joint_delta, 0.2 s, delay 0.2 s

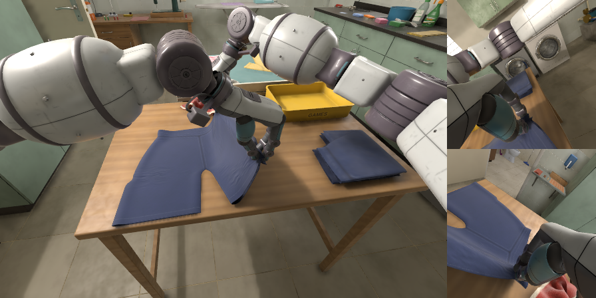R joints 118 30 -72 69 102 -82 -52, 873 -101 105, -1 -12 -99, 1 99 -12, 0, tips 20 51 154, 30 61 154, 7 65 155. L joints 119 30 -77 117 88 -56 0, 578 -156 150, 2 -14 -99, -6 99 -14, 0, tips 21 -47 153, 31 -65 155, 3 -61 154. Torso joints 288. Base. Head -10 42. Camera 258 -14 464, 73 -13 -67, -17 -99 0

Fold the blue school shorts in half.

R519472494496486490528500t506538481i498476488m500487493 L500562529531554507456500t506463483i498524489m503511494 B500500500 E500500
